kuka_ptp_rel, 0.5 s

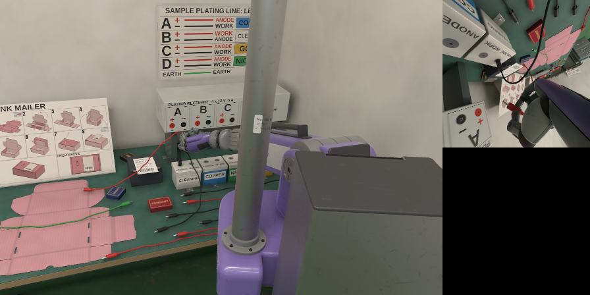R joints -20 69 27 93 -47 130, 610 358 217, 78 61 16, -44 71 -55, 0, tips 18 37 104, 19 57 104, 7 32 69, -8 29 64, -17 30 56. Torso joints 689. Base. Camera -623 236 819, 88 -1 -47, 2 -100 5

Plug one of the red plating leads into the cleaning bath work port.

PTP_REL {A1 0.84, A2 -0.77, A3 6.0, A4 8.57, A5 3.91, A6 24.93}
